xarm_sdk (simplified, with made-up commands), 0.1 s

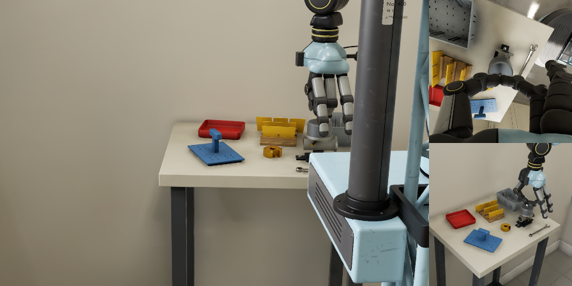R 631 108 967, 0 0 -100, -99 -14 0, 0, tips 0 -12 157, 30 99 174, 0 7 158, -30 100 175. Camera -935 483 1426, 95 -8 -31, -8 -100 1
arm.set_servo_cartesian([630.8, 107.5, 966.8, -179.9, 0.1, -81.7])
arm.set_gripper_position(0)
arm.move_thumb(0.0, -12.4, 157.0)
arm.move_index(30.3, 98.9, 174.4)
arm.move_middle(0.0, 7.0, 158.0)
arm.move_ring(-30.3, 99.8, 174.7)

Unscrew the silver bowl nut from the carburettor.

arm.set_servo_cartesian([630.4, 107.3, 966.4, -179.9, 0.1, -81.9])
arm.set_gripper_position(3)
arm.move_thumb(0.0, -8.4, 154.9)
arm.move_index(30.3, 95.7, 175.8)
arm.move_middle(0.0, 2.0, 155.9)
arm.move_ring(-30.3, 99.5, 174.8)
